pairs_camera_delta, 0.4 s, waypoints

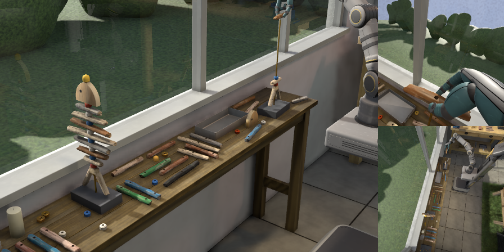R 394 -477 2224, -30 95 -4, -83 -24 51, 9, tips 13 24 104, 13 53 106, 6 37 53. Base. Camera 957, 0 -91 -42

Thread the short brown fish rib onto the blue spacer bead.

position x=-1 y=+7 z=+4 grip=-9 thumb thumb_x=+1 thumb_y=+12 thumb_z=-3 index index_x=+2 index_y=-12 index_z=-4 middle middle_x=+0 middle_y=+0 middle_z=+0 | base forward=+0 left=+0 turn_left=+0.0
